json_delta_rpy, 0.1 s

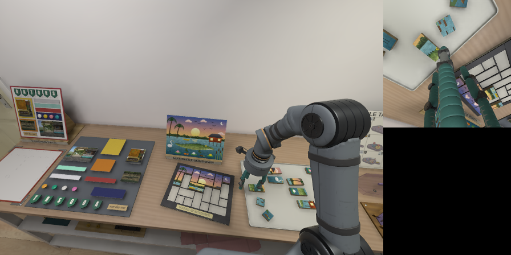R 452 -31 61, 0 0 -100, -100 2 0, 62. Base. Camera 23 178 775, 73 8 -67, 11 -99 0

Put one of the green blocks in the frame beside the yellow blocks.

{"arm": {"position": {"x": 1.5, "y": -14.1, "z": -4.0}, "rotation": {"roll": -0.1, "pitch": 0.0, "yaw": 0.6}}}
